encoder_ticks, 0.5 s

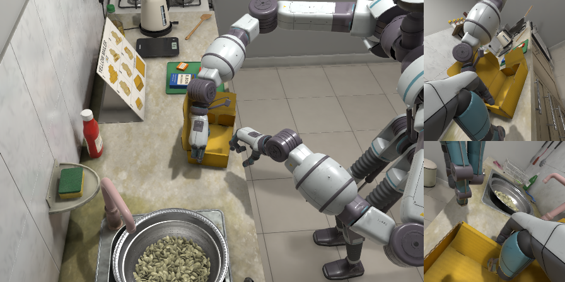R joints 103 24 -102 79 102 -43 -28, 777 65 943, 2 -4 -100, 26 97 -3, 5, tips 21 40 152, 24 75 153, 9 55 82. L joints 54 55 -41 122 64 -51 -9, 639 137 1015, 29 -14 -95, -51 82 -27, 34, tips 22 -21 153, 21 -96 154, 9 -54 93. Torso joints 515. Base. Camera 842 1146 2112, -7 -70 -71, -100 9 1
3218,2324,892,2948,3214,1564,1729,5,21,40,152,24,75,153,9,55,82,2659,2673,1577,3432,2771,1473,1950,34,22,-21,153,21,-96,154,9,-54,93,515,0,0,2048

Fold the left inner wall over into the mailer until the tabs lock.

3259,2258,843,2898,3201,1469,1776,0,24,64,145,27,54,146,9,55,81,2660,2673,1577,3431,2771,1472,1949,34,21,-21,153,21,-96,154,8,-54,93,515,0,0,2048
